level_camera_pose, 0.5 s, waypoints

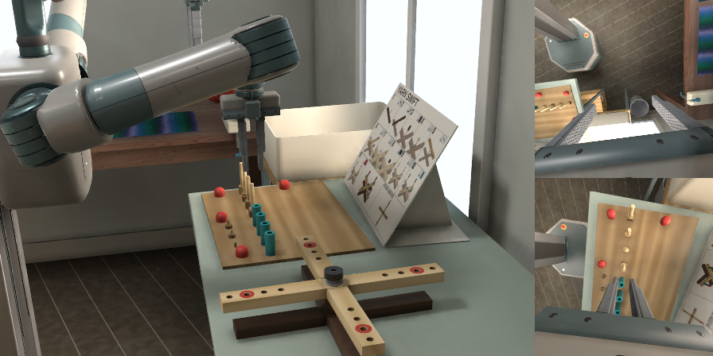R -54 528 1532, 0 100 -1, 98 0 18, 25. L -220 328 2030, 0 100 0, -19 0 98, 128. Base. Camera 673, -1 34 94, 100 4 0
R486632633500600499598500518025 L445582758500600500481500598128 B500500500

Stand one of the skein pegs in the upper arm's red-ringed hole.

R485649637500600500598500519025 L445582757500600500481500598128
